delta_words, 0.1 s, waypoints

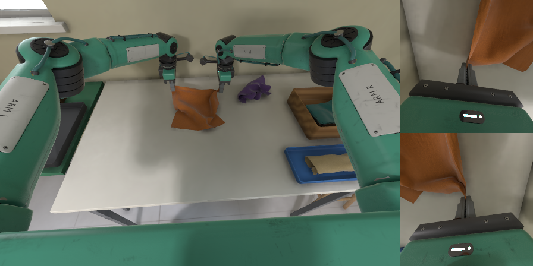R 102 520 653, -1 100 5, -6 -5 100, 2. L -128 507 647, 0 100 6, 6 6 -100, 2. Head -3 53. Camera 573, 0 80 60, 100 0 0

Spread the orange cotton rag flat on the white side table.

R down 16 away 25 tipaway 2 close 1 L left 3 down 18 away 25 tipaway 2 close 2
